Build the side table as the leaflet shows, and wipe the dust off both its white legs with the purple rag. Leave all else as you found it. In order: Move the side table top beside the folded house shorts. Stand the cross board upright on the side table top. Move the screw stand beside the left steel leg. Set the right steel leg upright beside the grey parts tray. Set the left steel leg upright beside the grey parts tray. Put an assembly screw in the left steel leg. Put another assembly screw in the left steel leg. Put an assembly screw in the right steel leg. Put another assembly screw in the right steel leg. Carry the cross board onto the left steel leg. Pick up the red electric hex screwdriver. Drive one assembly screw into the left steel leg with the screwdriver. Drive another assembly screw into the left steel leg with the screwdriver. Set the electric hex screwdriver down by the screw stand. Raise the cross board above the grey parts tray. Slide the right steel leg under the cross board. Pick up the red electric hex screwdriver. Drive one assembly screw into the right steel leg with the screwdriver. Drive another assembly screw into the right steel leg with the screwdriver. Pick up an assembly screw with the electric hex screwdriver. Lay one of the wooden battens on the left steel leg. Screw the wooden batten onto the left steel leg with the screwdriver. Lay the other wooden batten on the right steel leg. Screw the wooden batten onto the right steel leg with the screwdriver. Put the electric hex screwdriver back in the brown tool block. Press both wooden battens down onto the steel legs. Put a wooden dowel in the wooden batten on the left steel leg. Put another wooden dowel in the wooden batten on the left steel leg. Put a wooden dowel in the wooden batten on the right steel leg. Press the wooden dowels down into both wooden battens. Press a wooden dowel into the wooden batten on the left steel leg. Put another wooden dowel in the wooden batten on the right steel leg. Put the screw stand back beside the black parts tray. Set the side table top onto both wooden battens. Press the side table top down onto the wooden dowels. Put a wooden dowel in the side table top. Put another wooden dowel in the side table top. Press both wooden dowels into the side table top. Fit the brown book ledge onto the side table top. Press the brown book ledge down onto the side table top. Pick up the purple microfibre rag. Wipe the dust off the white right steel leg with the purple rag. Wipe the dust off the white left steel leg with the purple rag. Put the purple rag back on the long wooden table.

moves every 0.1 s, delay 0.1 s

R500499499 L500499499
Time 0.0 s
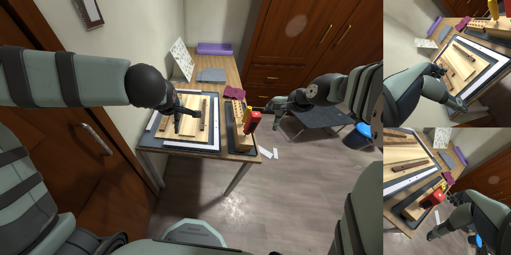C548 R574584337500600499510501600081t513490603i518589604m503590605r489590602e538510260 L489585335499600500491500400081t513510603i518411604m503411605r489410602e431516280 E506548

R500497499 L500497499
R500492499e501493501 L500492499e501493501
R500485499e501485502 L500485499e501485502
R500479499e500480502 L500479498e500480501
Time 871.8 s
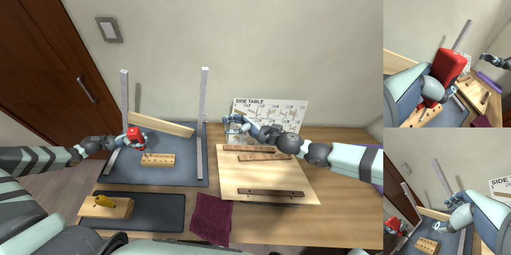C548 R535591333403525501501499600050t513508604i518571605m504571605r490571602e622548254 L453618328591520464464498407007t517473600i518450603m504455601r490447600e392559271 E506548

L503503495
hold
hold
L504497496
L504497496
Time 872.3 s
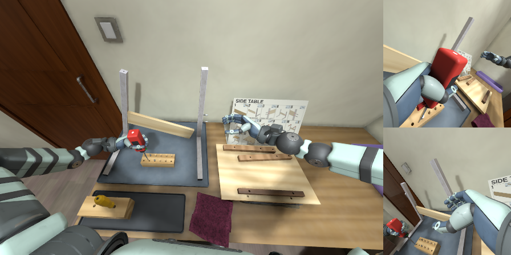C548 R535591333403525501501499600050t513508604i518571605m504571605r490571602e622548254 L453619328591519464464498407007t517473600i518450603m504455601r490447600e391560272 E506548

Li497532484m500503498r501505499
hold
hold
L503502496502500501500
L503508497503500502500
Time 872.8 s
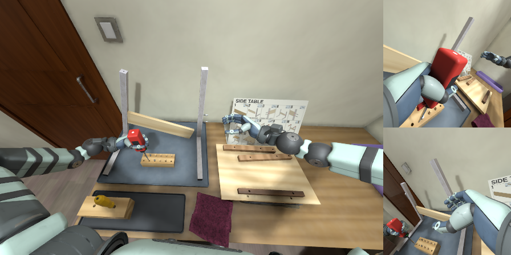C548 R535591333403525501501499600050t513508604i518571605m504571605r490571602e622548254 L453619328591520464464498407007t517473600i518449603m504456600r491447601e392561272 E506548

L502510497503500502500
L502509497503500501500
L503504496502500501500
L503499496
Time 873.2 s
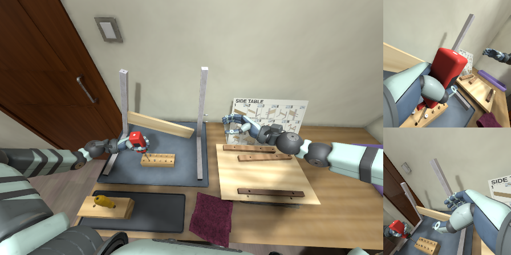C548 R535591333403525501501500600050t513508604i518571605m504571605r490571602e622548254 L452625329591523465464501407007t517473600i518449603m504456600r491447601e392564274 E506548

hold
hold
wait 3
L503498496
hold
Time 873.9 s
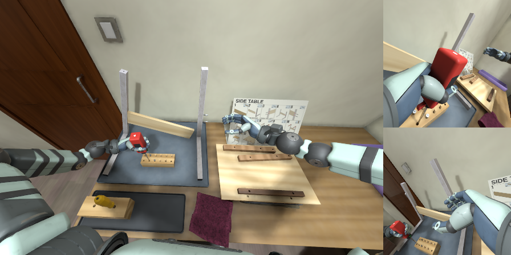C548 R535591333403525501501499600050t513508604i518571605m504571605r490571602e622548254 L452625329591523466464502407007t517473600i518449603m504456600r491447601e392564274 E506548

L503500496
L503503496
L503504496
L503504496
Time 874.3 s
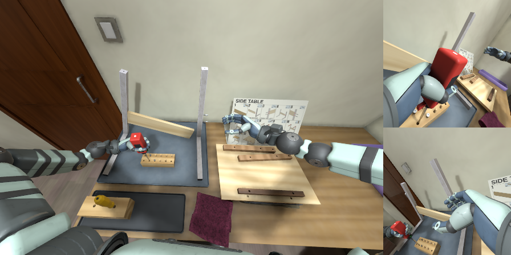C548 R535591333403525501501499600050t513508604i518571605m504571605r490571602e622548254 L452627329591523465464501407007t517473600i518449603m504456600r491447601e392566275 E506548

L503504495
L503503495t506466482m500502499
L503501496
hold
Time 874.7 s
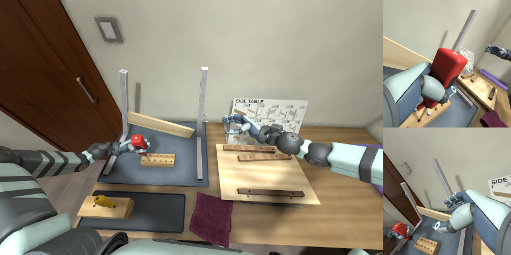C548 R535591333403525501501499600050t513508604i518571605m504571605r490571602e622548254 L452629329591523465464502407007t518473600i518449603m504456600r491447601e393568276 E506548

hold
hold
hold
L503497496
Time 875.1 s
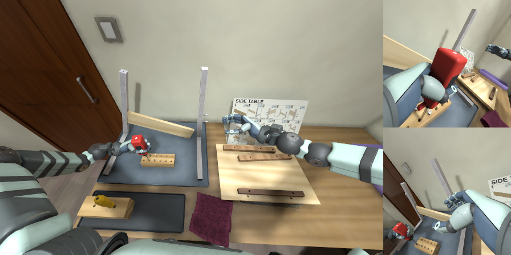C548 R535591333403525501501499600050t513508604i518571605m504571605r490571602e622548254 L452630329591523465464502407007t519473600i518449603m504456600r491447601e393568276 E506548

hold
L504497496
hold
hold
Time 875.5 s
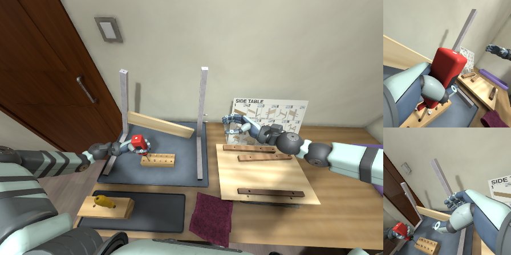C548 R535591333403525501501499600050t513508604i518571605m504571605r490571602e622548254 L453630329591523465464502407007t519473600i518449603m504456600r491447601e393568276 E506548

L503497496
Lt503466483
hold
L503500496
